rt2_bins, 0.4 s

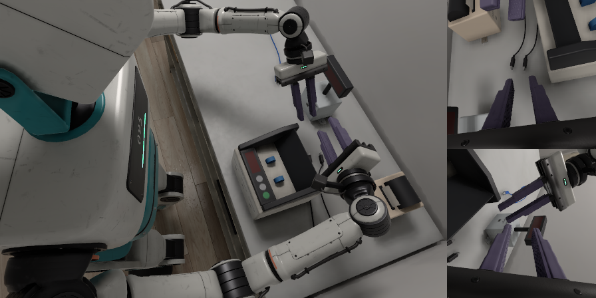R 572 98 218, 9 92 -39, 33 34 88, 36. L 561 190 145, 30 -52 -80, -95 -24 -20, 27. Base. Camera 241 -201 797, 9 40 -91, 99 -8 6

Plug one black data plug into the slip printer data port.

0 138 110 108 105 96 167 184 155 105 109 156 146 107 202 128 128 128
